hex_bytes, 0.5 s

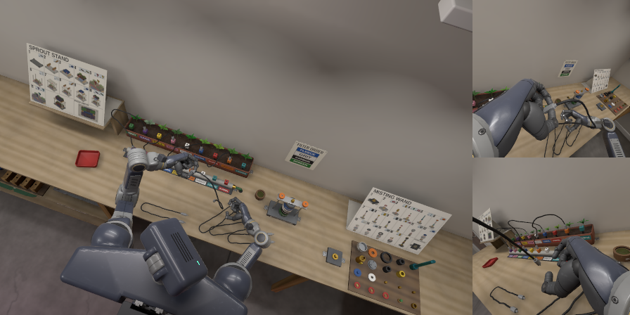R 145 1302 496, -86 44 27, 22 -15 96, 18, tips 17 24 107, 17 70 108, 6 44 74, -10 40 66, -22 39 59. L -16 1035 536, 71 60 -37, -46 0 -89, 1, tips 17 -35 106, 19 -57 108, 7 -45 63, -10 -44 56, -22 -42 51. Base. Camera 1471, 13 85 51, 99 -15 0

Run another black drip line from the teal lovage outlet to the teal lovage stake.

861929B4092189F606D008008008008008008008008008008008008008008008007FF7FC801800800800FFF800800800800800800800800800800800800800800800800800800
